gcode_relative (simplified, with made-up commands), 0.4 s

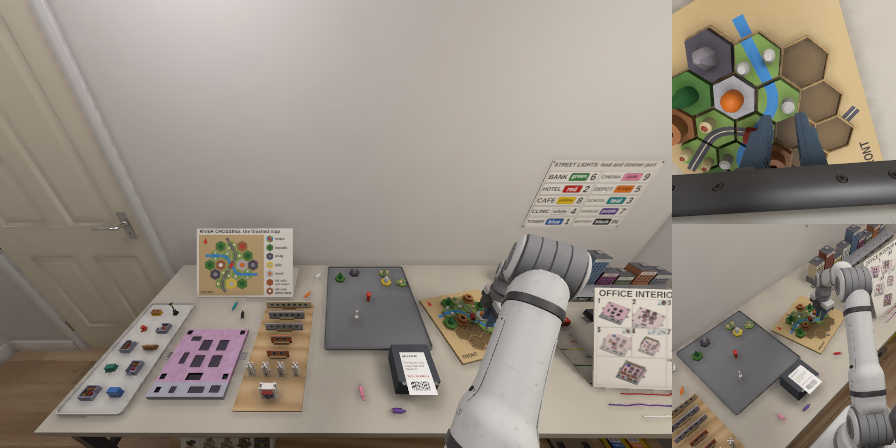R 547 -398 66, 0 0 -100, -99 13 0, 21. Base. Camera 13 150 770, 87 0 -50, 0 -100 0

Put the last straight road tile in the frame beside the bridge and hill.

G91 G1 X57.8 Y61.7 Z16.7 A-3.1 B0.5 C6.6 S24.4
